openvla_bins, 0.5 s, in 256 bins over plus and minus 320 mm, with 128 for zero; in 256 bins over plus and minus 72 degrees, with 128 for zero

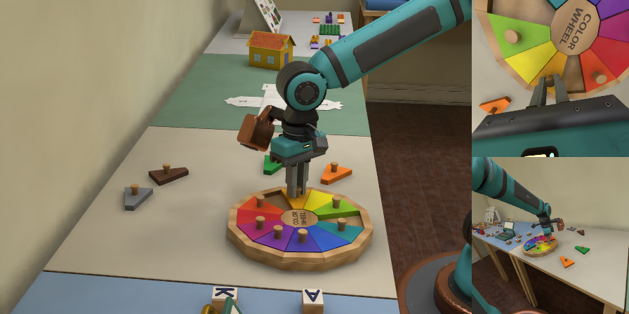R 126 67 1283, 0 91 41, -81 24 -54, 16. Camera 632, 0 -91 -41

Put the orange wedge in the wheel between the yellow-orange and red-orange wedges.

128 128 128 128 128 128 79
